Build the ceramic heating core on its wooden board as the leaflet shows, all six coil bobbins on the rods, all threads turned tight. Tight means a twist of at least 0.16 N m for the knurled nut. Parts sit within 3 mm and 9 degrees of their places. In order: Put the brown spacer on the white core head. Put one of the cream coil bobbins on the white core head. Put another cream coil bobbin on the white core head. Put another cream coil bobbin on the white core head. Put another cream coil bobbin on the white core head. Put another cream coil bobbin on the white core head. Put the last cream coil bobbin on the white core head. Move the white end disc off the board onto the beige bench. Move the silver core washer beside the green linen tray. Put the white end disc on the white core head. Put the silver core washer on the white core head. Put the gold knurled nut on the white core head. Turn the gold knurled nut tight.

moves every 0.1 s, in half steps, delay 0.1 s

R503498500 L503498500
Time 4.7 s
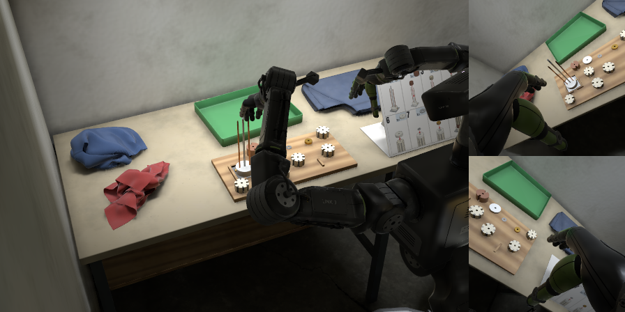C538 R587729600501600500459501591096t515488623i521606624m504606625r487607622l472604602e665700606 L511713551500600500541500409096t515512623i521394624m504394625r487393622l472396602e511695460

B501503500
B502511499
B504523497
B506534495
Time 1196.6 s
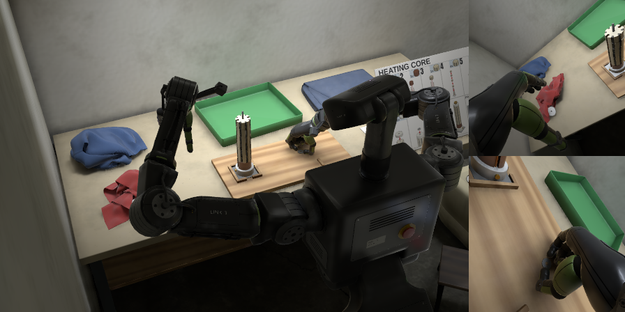C538 R544791623500600500417500555010t517529607i518564608m507543574r490540566l479539559e638729595 L456713544500600500537500407096t515512623i521394624m504394625r487393622l472396602e451693451

Ri501495500
Ri501495500
Ri500495500
Ri500495500
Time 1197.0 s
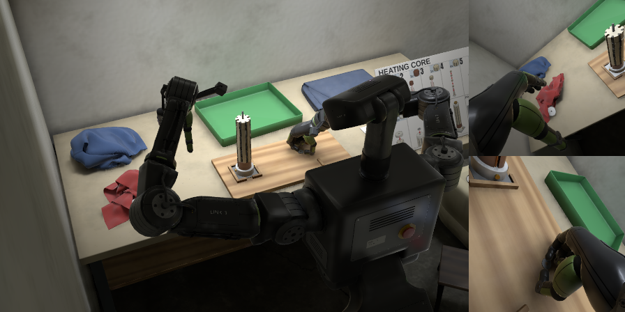C538 R544791623500600500417500555009t517526607i519557608m507543574r490540566l479539559e638729595 L456713544500600500537500407096t515512623i521394624m504394625r487393622l472396602e451693451

Ri500495500
Rt500501500i500499500
Rt500505499i500498498m500500498r500500499l500500499
Rt500505500i500498500m499500500r499500500l500500501
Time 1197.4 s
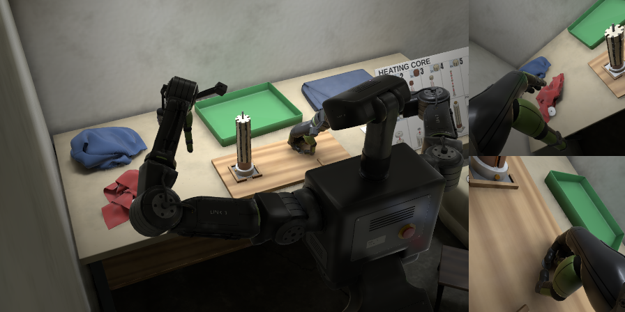C538 R544791623500600500417500555007t517526607i519553608m507543574r490540566l479539559e638729595 L456713544500600500537500407096t515512623i521394624m504394625r487393622l472396602e451693451

Rt500505500
Rt500505500m500500501r500500501
Rt500505500
Rt500505500
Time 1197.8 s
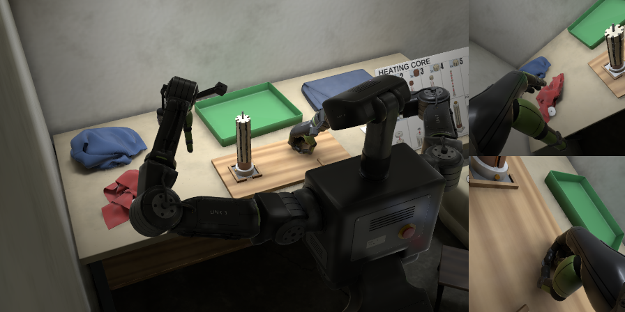C538 R544791623500600500417500555000t517534606i519552608m506543574r490540566l479539560e638729595 L456713543500600500537500407096t515512623i521394624m504394625r487393622l472396602e451693451

Rt500505500
Rt500505500
Rt500505500
Rt500505500
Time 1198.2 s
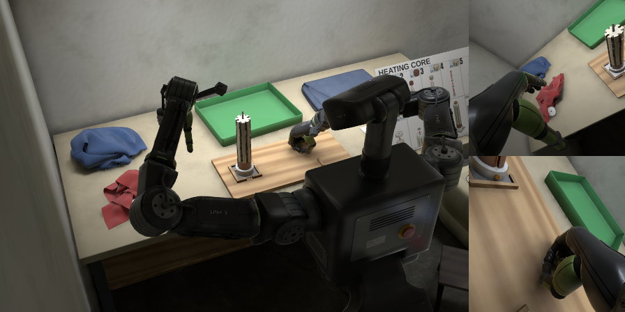C538 R544791623500600500417500555000t517539607i519552608m507543574r490540566l479539560e638729595 L456713544500600500537500407096t515512623i521394624m504394625r487393622l472396602e451693451

Rt500501499i500498499
R503492500t500498499i500500499
R503480500t500492500i499507500
R501468498t500487501i498515500
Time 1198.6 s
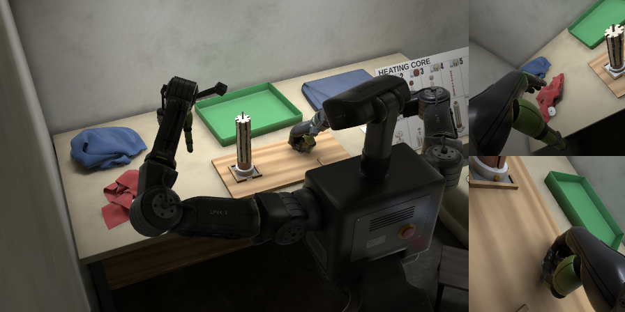C538 R544790623500600500417500555000t517539606i519552608m507543574r490540566l479539560e638728595 L456713544500600500537500407096t515512623i521394624m504394625r487393622l472396602e451693451

R501462498t500487500i498517500
R503460500t500490500
R503464500t500495499e500478500
R503474500
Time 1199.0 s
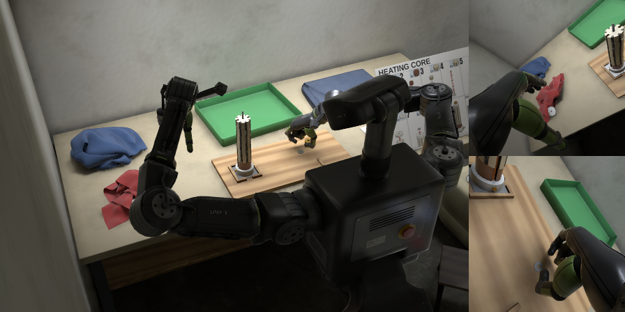C538 R544782623500600500417500555017t517524607i517569608m507543574r490540566l479539560e639724595 L456713543500600500537500407096t515512623i521394624m504394625r487393622l472396602e451693451

hold
R504498498
hold
hold
R501498498
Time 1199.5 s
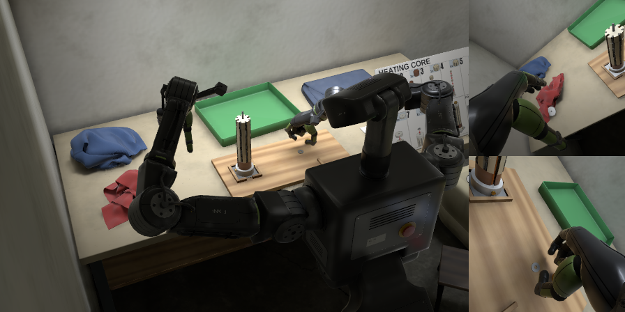C538 R544780623500600500417500555018t517524606i517570608m507543574r490540566l479539560e639723595 L456713543500600500537500407096t515512623i521394624m504394625r487393622l472396602e450693451

hold
hold
R501498498
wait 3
R503514500
R503532500
R503540500
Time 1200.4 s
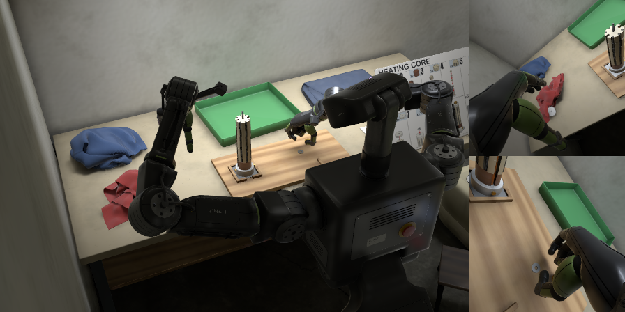C538 R544783623500600500417500555018t517524606i517570608m507543574r490540566l479539560e638725595 L456713543500600500537500407096t515512623i521394624m504394625r487393622l472396602e450693451

R503536500
R503528500
R501518498
R501508498
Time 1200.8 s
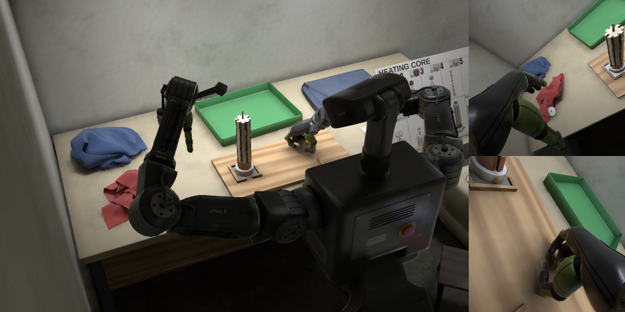C538 R544790623500600500417500555018t517524606i517570608m507543574r490540566l479539560e638728595 L456713544500600500537500407096t515512623i521394624m504394625r487393622l472396602e450693451

hold
hold
Rt500505500i500495500
hold
Ri501495500
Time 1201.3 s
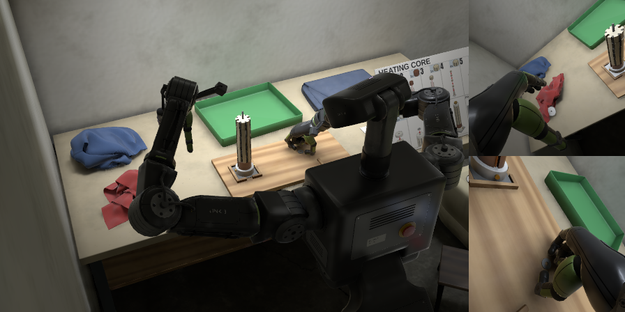C538 R544791623500600500417500555017t517524606i517569608m507543574r490540566l479539560e638729595 L456713544500600500537500407096t515512623i521394624m504394625r487393622l472396602e450693451

Ri501495500
Ri501495500
Rt500502500i500495500
Rt500503500i500495500
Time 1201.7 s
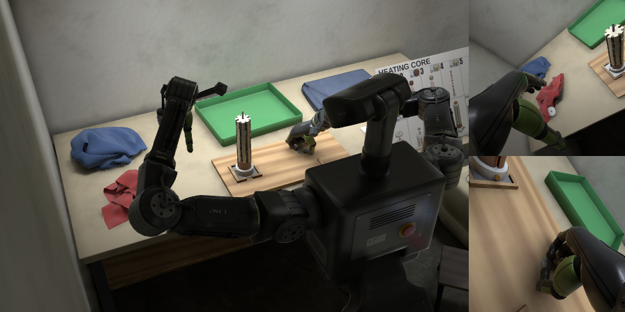C538 R544791623500600500417500555009t517529606i518561608m507543574r490540566l479539560e638729595 L456713544500600500537500407096t515512623i521394624m504394625r487393622l472396602e450693451

Rt500504500i500495500
Rt501504500i501495500
Rt501504500i501495500
Ri501495500
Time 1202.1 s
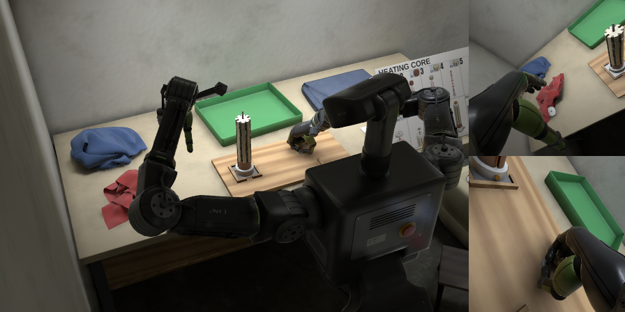C538 R544791623500600500417500555002t517533606i519556608m507543574r490540566l479539560e638729595 L456713544500600500537500407096t515512623i521394624m504394625r487393622l472396602e450693451

Rt500503500
Rt500503500i500497499
Rt500501499r500500499l500500499
Rt500503498i500496497m500500497r500500497l500500497
Rt500503498i501496498
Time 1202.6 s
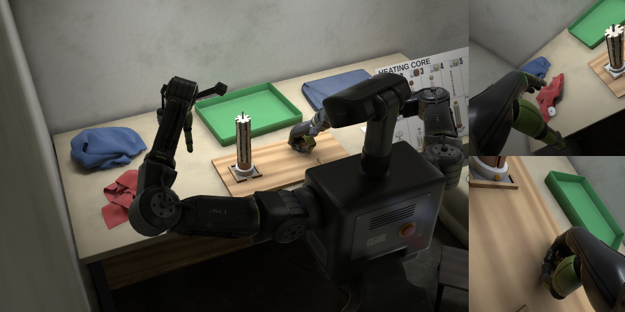C538 R544791623500600500417500555000t518537606i519551608m507543574r490540566l479539559e638729595 L456713544500600500537500407096t515512623i521394624m504394625r487393622l472396602e450693451

Rm500500497r500500497
Rt500501500i500499500m500500497r500500497l501501498
Rm500500497r500500497l501501498
R504496498
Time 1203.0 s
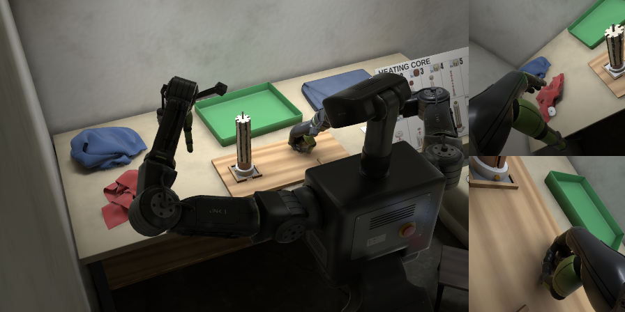C538 R544791623500600500417500555000t518537606i520549607m507544569r490540561l479540556e638729595 L456713544500600500537500407096t515512623i521394624m504394625r487393622l472396602e450693451

R504486498t500498500i500504500m499500500r499500500
R503472500t499494499i498514501m500500502r500500502l500499502
R503464500t499490500i498516500m500501504l500499504
R501462498t500489502i498516501r500500502
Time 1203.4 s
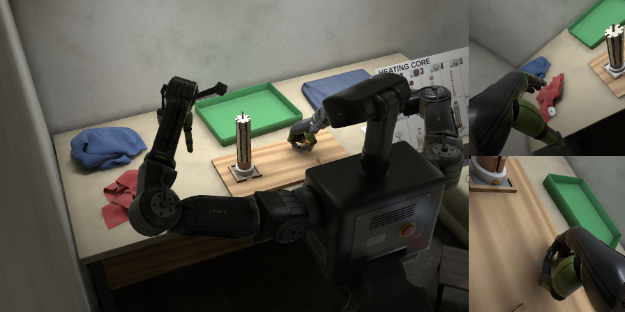C538 R544787623500600500417500555001t517534605i519557608m506543570r490540562l479540556e638727595 L456713544500600500537500407096t515512623i521394624m504394625r487393622l472396602e450693451

R501464498t500491503i499509500m500500502r500500502
R503468500t500495501m500499503r500500502l500500501
R503480500r500500502
Rr500500502
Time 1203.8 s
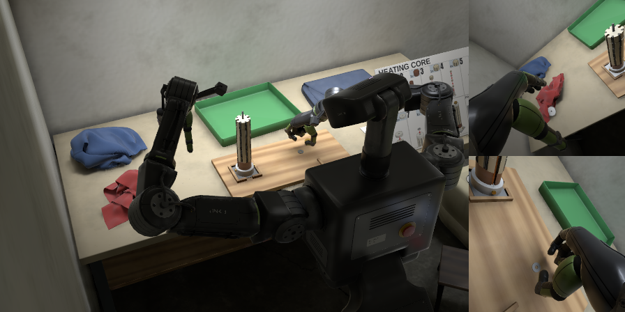C538 R544781623500600500417500555018t517524607i517570608m507543574r490540565l479539559e639724595 L456713543500600500537500407096t515512623i521394624m504394625r487393622l472396602e450693451

hold
hold
R503516500e497500500
R503532500
R503538500
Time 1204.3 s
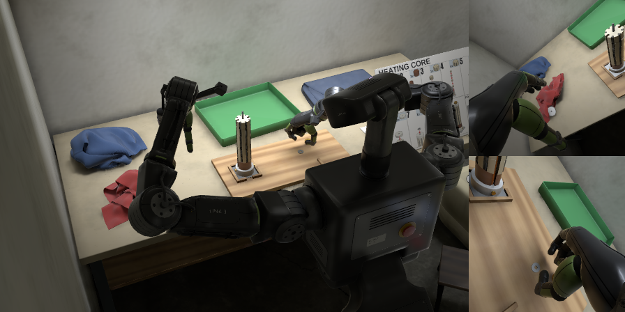C538 R544783623500600500417500555018t517524607i517570608m507543575r490540566l479539559e638725595 L456713543500600500537500407096t515512623i521394624m504394625r487393622l472396602e450693451

R501538498
R501530498
R501518498
R504508498
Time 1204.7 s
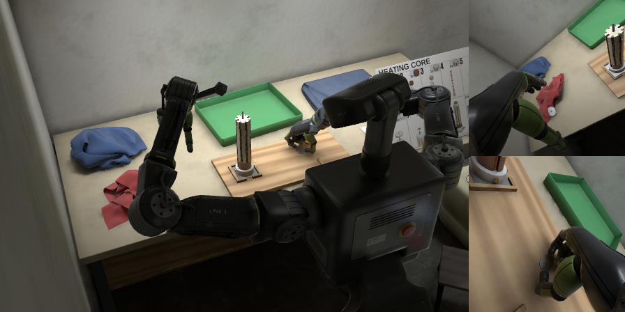C538 R544790623500600500417500555018t517524607i517570608m507543575r490540566l479539559e638728595 L456713544500600500537500407096t515512623i521394624m504394625r487393622l472396602e450693451

hold
hold
R501498498
Rt500505500i500495500
hold
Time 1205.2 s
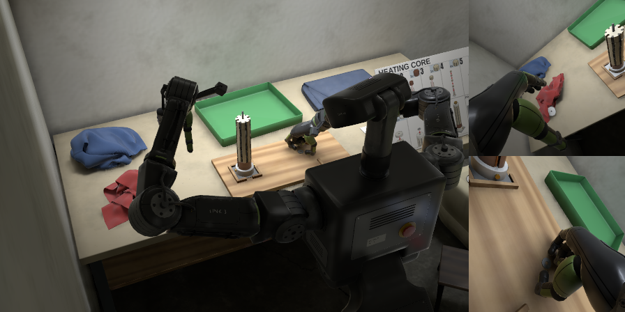C538 R544791623500600500417500555017t517524607i517569608m507543575r490540566l479539559e638729595 L456713544500600500537500407096t515512623i521394624m504394625r487393622l472396602e450693451

Ri500495500
Ri501495500
Rt501501500i501495500
Rt501502500i501495500
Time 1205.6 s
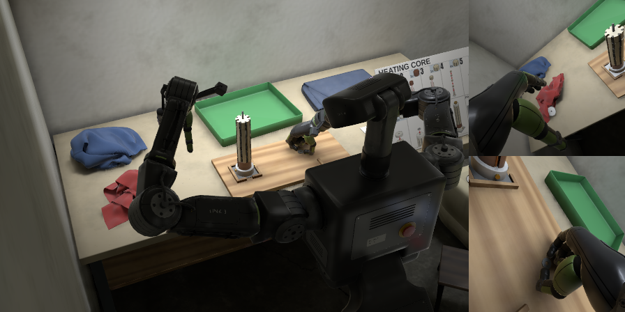C538 R544791623500600500417500555009t517529607i518562608m507543575r490540566l479539559e638729595 L456713544500600500537500407096t515512623i521394624m504394625r487393622l472396602e450693451

Rt500503500i500495500
Rt500504500i500495500
Rt500504500i501495500
Rt500504500i501495500
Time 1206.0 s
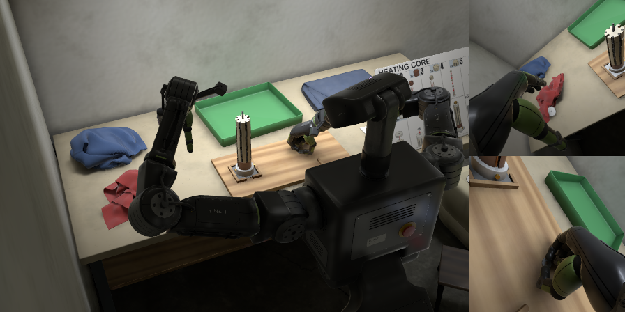C538 R544791623500600500417500555002t518533607i519556608m507543575r490540566l479539559e638729595 L456713544500600500537500407096t515512623i521394624m504394625r487393622l472396602e450693451

Rt500503500i501495500
Rt500503500i500496500
Rt500503500
Rt500504499
Rt500505499
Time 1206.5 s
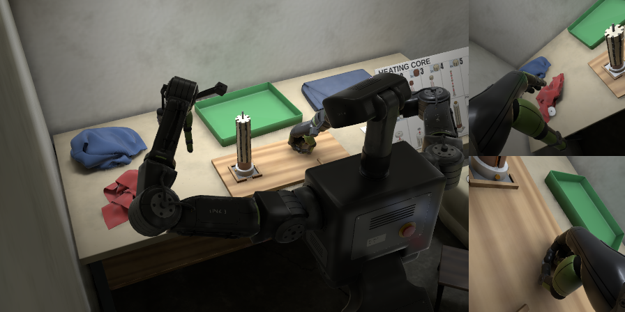C538 R544791623500600500417500555000t518536607i519551608m507543575r490540566l479539559e638729595 L456713544500600500537500407096t515512623i521394624m504394625r487393622l472396602e450693451

Rt500505499
Rt500505500
Rt500502498i500497498m500500499r500500499l500500499
Ri501497498m500500497r500500497l500500498
